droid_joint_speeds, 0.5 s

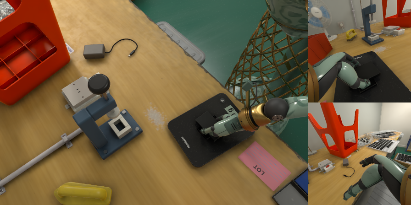R joints 143 18 41 138 40 58 16, 414 -44 202, 45 61 -66, 79 -62 -3, 81, tips 13 -10 103, 18 89 104, 3 90 105. L joints 116 109 41 112 61 24 -120, 362 362 40, 29 -45 -84, -85 -53 0, 28, tips 13 -12 104, 13 -68 106, 5 -37 54. Torso joints 623. Camera 489 680 787, 4 -49 -87, -99 8 -9

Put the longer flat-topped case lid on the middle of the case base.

[0.00, 0.00, 0.00, 0.00, 0.00, 0.00, 0.00, 0.00, 0.000, 0.000, 0.000, 0.000, 0.000, 0.000, 0.000, 0.000, 0.000, 0.01, 0.00, -0.02, 0.00, -0.02, -0.01, 0.01, 0.58, -0.001, 0.023, 0.001, -0.002, -0.024, 0.002, 0.000, 0.000, 0.000, 0.000]
